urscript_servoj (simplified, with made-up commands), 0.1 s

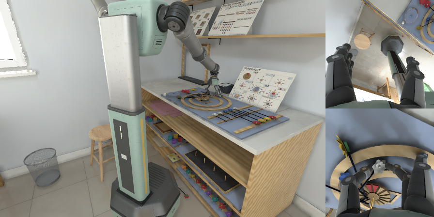R joints 50 2 4 22 1 -73 90, 692 -264 833, 0 3 -100, -8 -100 -3, 25, tips 0 -23 145, 23 90 140, 0 20 146, -23 90 139. L joints 162 52 -139 121 -84 39 -127, 410 331 1315, 0 0 -100, 0 -100 0, 126, tips 0 76 145, 23 -74 147, 0 -74 147, -23 -74 147. Torso joints 888. Base. Camera -782 -694 1308, 77 50 -38, 54 -84 -2
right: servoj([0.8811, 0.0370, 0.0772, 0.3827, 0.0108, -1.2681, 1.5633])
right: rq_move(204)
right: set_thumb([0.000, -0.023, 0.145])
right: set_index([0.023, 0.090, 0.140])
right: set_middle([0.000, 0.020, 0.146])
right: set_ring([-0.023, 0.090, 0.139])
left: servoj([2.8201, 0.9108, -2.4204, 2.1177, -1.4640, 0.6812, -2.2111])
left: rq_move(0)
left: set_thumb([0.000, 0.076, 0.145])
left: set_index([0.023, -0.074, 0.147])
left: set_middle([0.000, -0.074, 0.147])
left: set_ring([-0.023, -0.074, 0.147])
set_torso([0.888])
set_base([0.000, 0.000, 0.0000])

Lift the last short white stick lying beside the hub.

right: servoj([0.8839, 0.0378, 0.0808, 0.3739, 0.0085, -1.2634, 1.5621])
right: rq_move(236)
right: set_thumb([0.000, -0.019, 0.144])
right: set_index([0.023, 0.093, 0.136])
right: set_middle([0.000, 0.016, 0.145])
right: set_ring([-0.023, 0.094, 0.136])
left: servoj([2.8195, 0.9100, -2.4202, 2.1169, -1.4636, 0.6813, -2.2112])
set_base([0.000, 0.000, 0.0001])
